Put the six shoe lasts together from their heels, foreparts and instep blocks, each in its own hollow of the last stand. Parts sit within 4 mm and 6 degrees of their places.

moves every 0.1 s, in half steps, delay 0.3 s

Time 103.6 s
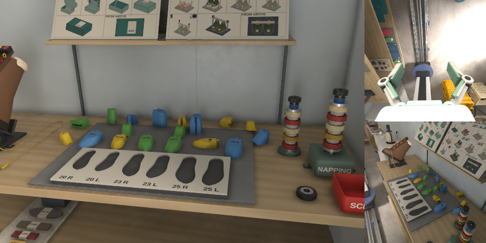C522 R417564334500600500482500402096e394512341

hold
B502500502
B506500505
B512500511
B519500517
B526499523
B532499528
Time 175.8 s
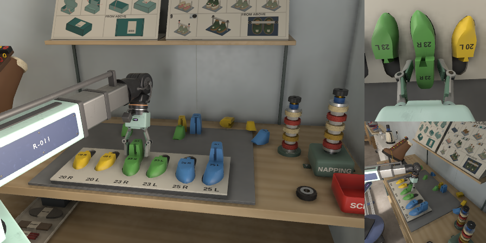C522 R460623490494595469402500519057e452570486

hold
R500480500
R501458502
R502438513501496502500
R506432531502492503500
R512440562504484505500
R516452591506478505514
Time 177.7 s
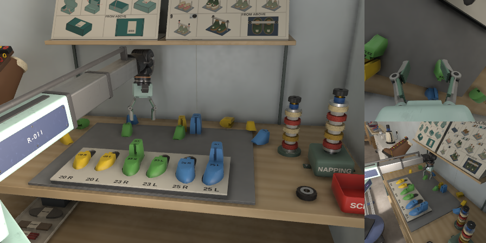C522 R458612546496598479405490472071e453559532

R392504592511466504500
R382502580511466504500
R374502566511464504500
R368504555511464504500
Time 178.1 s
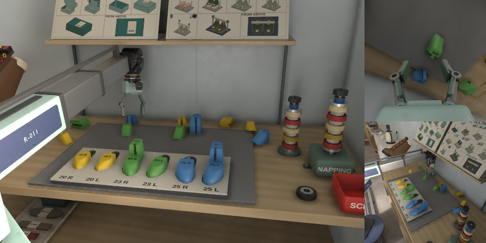C522 R444614564496599484412489453071e442560548

R364506543510464503500
R363508534508466504500
R360510524508466504500
R359512517510464503500
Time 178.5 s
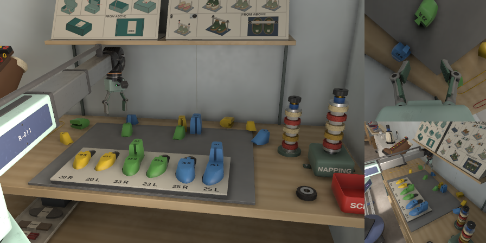C522 R424614575497599489424490436071e424560556

R363514509508466501500
R374514506508468501500
R401516502506476501500
R430518501504482502500
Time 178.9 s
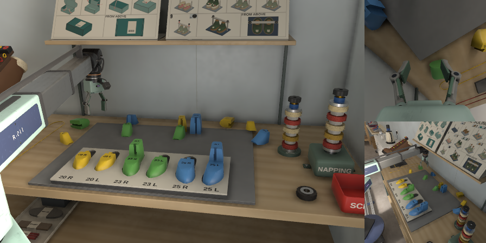C522 R401616579498600493438493422071e404561558

R462514499
R482508499
hold
hold
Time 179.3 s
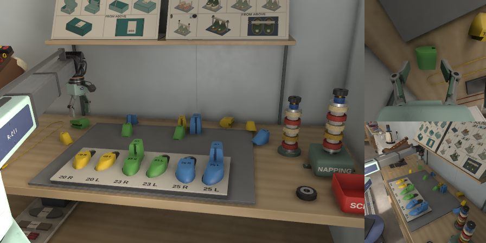C522 R386618579498600495449495414071e388563557

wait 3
R503518500502500499500
R504536499
R504550499
R504550499502500499500
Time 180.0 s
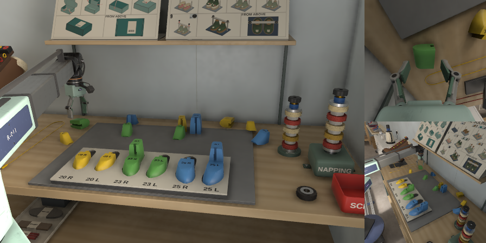C522 R384619579498600496450495413071e386564556

R503542500
R502532499502500499469
R502520499500500500500
hold
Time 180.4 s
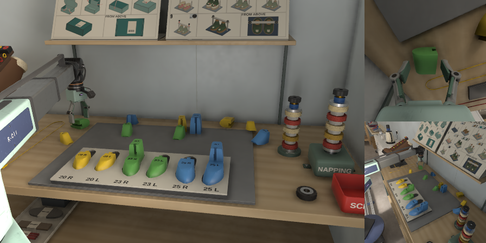C522 R385625579498600496450496413071e387569556

hold
hold
hold
hold
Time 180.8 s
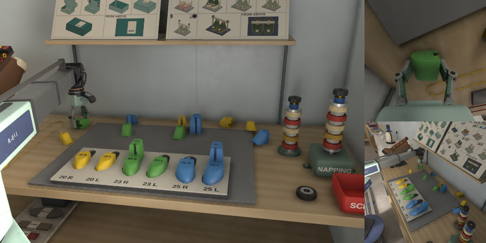C522 R385630578498600497450496413053e387573555

hold
R500494500
R500484497
R507474490500494500500
R518468474500484500500
R540470447503470500500
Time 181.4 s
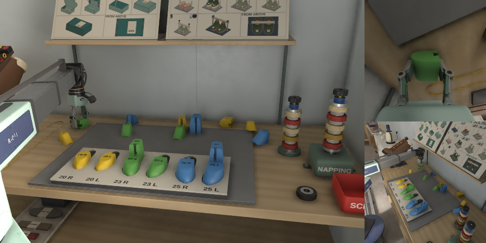C522 R385629578498600497450496413053e387573555

R559474422503454500500
R576482399504442502500
R585488387503434500500
R590494381503430500500
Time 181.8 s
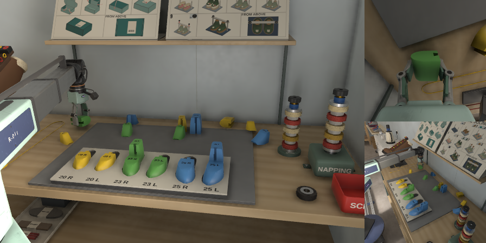C522 R389625574499600497459497409053e389569552

R592500380502430499500
R587504383502432499500
R582508393502436499500
R563512414502448499500
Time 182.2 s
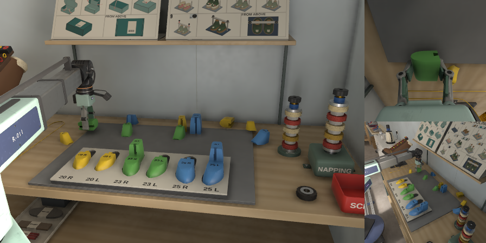C522 R403623556499600499494499400053e400567534

R545514440502464499500
R526516465500480500500
R513516485500490500500
R504512495
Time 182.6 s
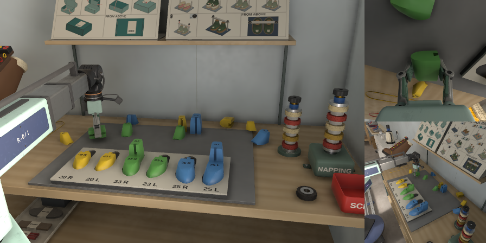C522 R415624539500600500528500404053e412568516

R502508499
R500504500
hold
hold
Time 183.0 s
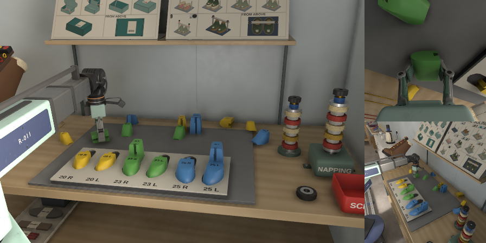C522 R418627536500600500534500406053e414571512

hold
R500500500500500500518
hold
hold
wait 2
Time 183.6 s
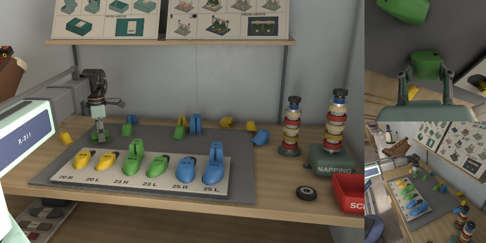C522 R418627536500600500534500406053e414571512

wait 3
R497486500502500496500
R496470498504500489500
R490454497509500478500
R486448495512500466500
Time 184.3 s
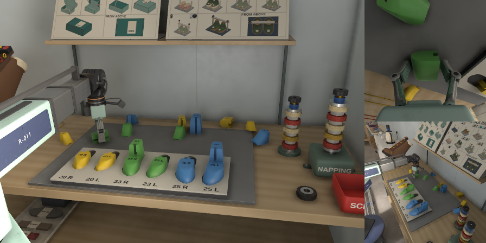C522 R418627536500600500534500406071e414571512

R482452493514500456500
R480460493516500452500
R480474493517500449500
R480486493517500449500
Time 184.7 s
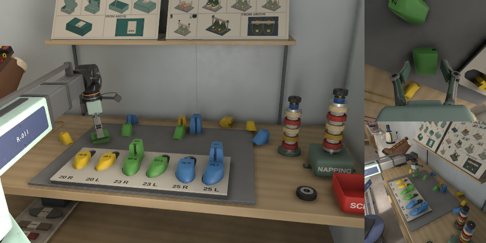C522 R417621536509600504534500406071e409566509

R480496493518500451500
R482504493516500455500
R486506495513500465500
R490508497509500473500
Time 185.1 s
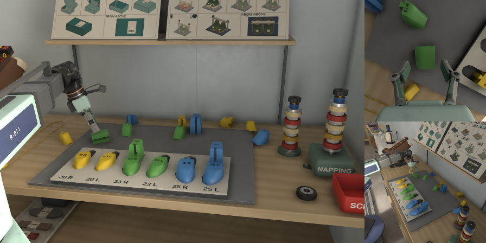C522 R414616535536593513534500406071e393565503

hold
hold
R497500500
hold
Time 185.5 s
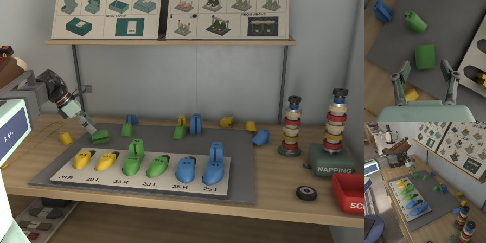C522 R411617534555581520534500406071e382571498

hold
hold
hold
R511516504496500498500
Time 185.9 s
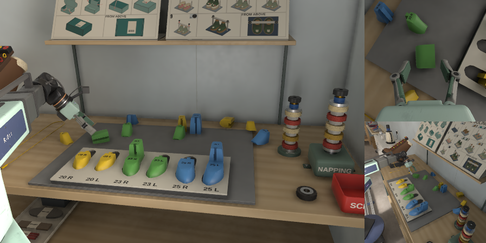C522 R411617534557579521534500406071e380573497

R522532509494500495500
R530544513494500495500
R531546511495498496500
R527538509
R520528507
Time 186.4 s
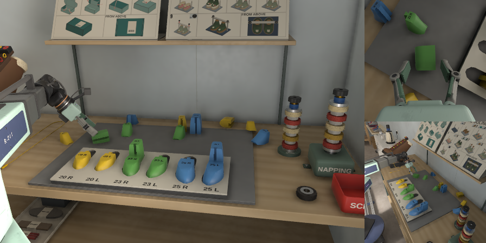C522 R412620535558579519534498406071e381574499

hold
hold
R501502502
R500502500500500500469
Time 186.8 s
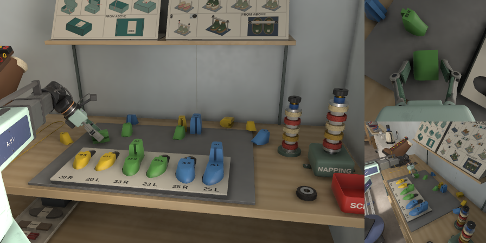C522 R417626536559578518535496406071e384580501

hold
hold
R500500500
hold
hold
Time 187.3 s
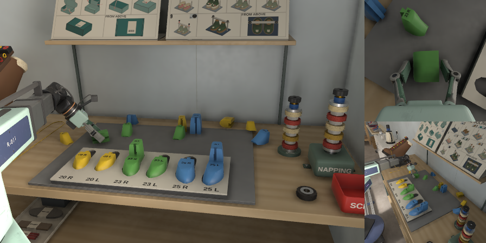C522 R417627536559579518535496406065e385581501

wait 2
R501496502
R503490500
R513482500504502505500
R526478498508504511500
R553476500514510522500
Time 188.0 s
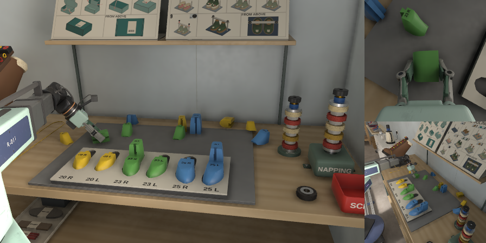C522 R417627537559579518535496406053e385581501

R579476498521514534500
R600478496526518543500
R614478494529520551500
R618482493528522554500
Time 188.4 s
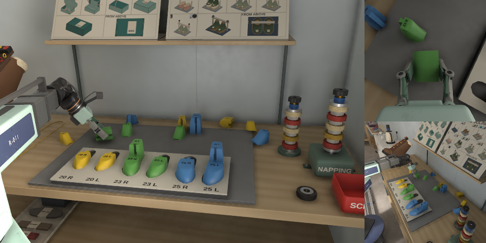C522 R422623537554582520532503405053e390577500

R621482491528524557500
R622486488525526556500
R622488485524526557500
R621490484519524558500
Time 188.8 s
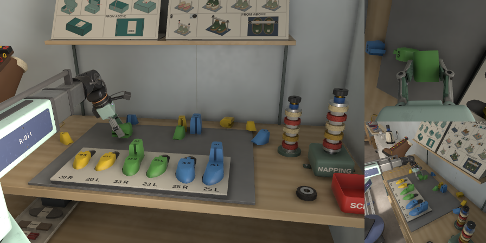C522 R440620536531591528517524404053e414570496

R621492481518524559500
R620494479516524561500
R620494476514524562500
R619496475512524562500
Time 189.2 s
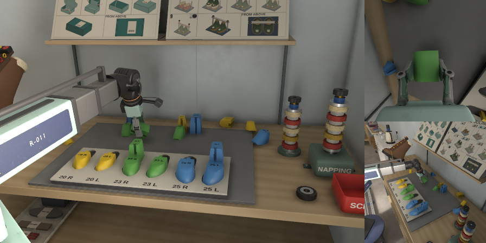C522 R460619534506593536493537407053e443567491

R619498472510524563500
R618500470507522562500
R617504466506520564500
R618506463503520563500
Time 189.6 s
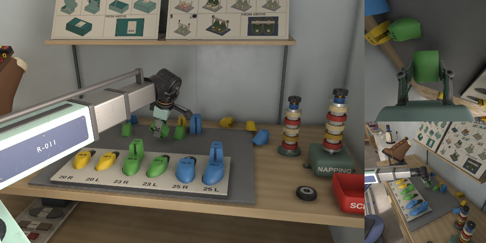C522 R479618530479587544468536413053e473569486

R617508462501518564500
R612510462500516563500
R603512464498514557500
R583520470498510544500
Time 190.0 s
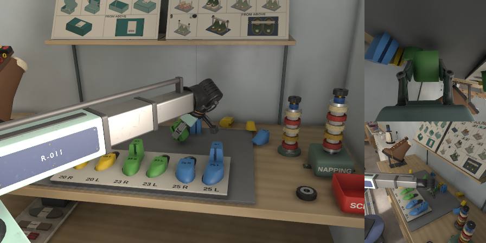C522 R498619525456574550447523419053e502575480

R557524476499506531500
R532524486499504518500
R514520495
R504512499
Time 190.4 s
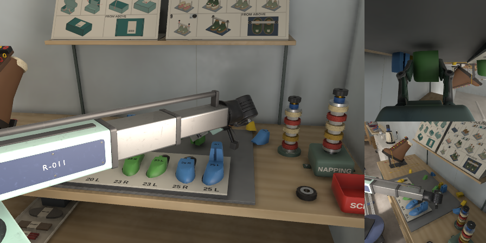C522 R514621520439559553436504423053e527585475

R502508499
R500506500
hold
hold
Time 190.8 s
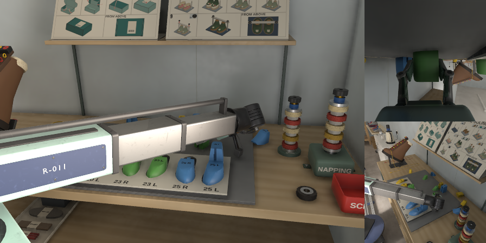C522 R517624519437555554435500424053e533590473

R500504500498500501518
hold
hold
R500500500
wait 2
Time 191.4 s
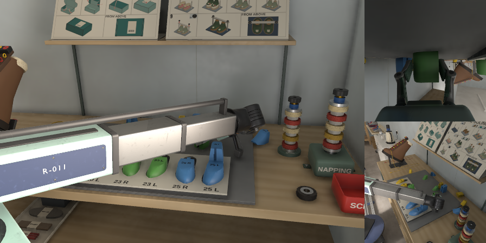C522 R517625519436555554435500424068e533591473

R500478500502498499500
R500456500502496493500
R499432498504490482500
R497420500506482468500
R497418500509470453500
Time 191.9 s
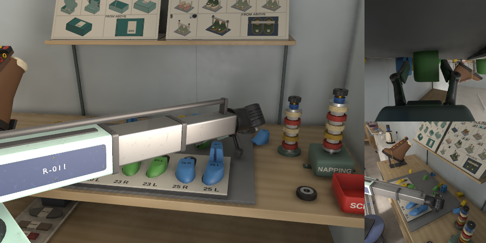C522 R517623519436555554436500423071e533590473

R497424500511458442500
R494440499510450434500
R494458499508444431490
R496474498505440434500
